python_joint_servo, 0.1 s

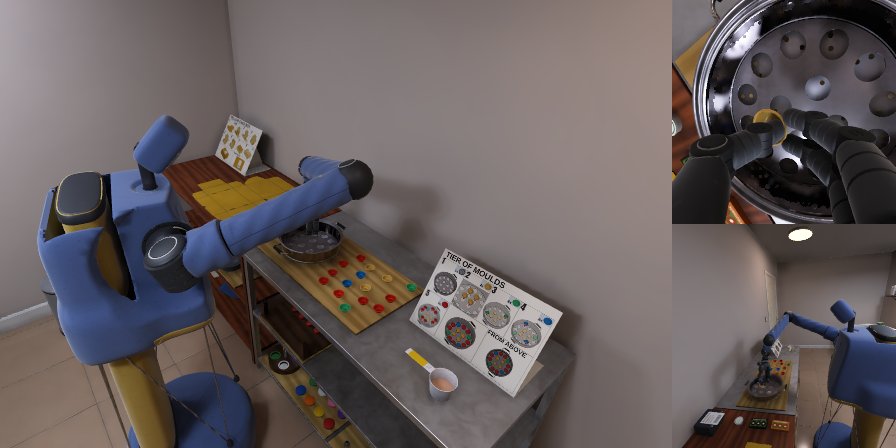R joints 111 9 -108 106 -58 10 -62, 674 196 100, 7 22 -97, -32 -92 -23, 0, tips 0 -10 176, 15 8 177, -15 8 177. Torso joints 584. Base. Camera 60 -1252 1093, 39 76 -52, 90 -44 2
arm.servo_j([1.935, 0.165, -1.890, 1.857, -1.006, 0.167, -1.077])
arm.gripper.move(0.000)
arm.move_thumb(0.000, -0.010, 0.176)
arm.move_index(0.015, 0.008, 0.177)
arm.move_middle(-0.015, 0.008, 0.177)
torso.move(0.584)
base.move(0.000, 0.000, 0.000)

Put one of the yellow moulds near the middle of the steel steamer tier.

arm.servo_j([1.913, 0.165, -1.901, 1.861, -0.994, 0.135, -1.080])
arm.move_thumb(0.000, -0.006, 0.175)
arm.move_index(0.015, 0.004, 0.176)
arm.move_middle(-0.015, 0.006, 0.176)
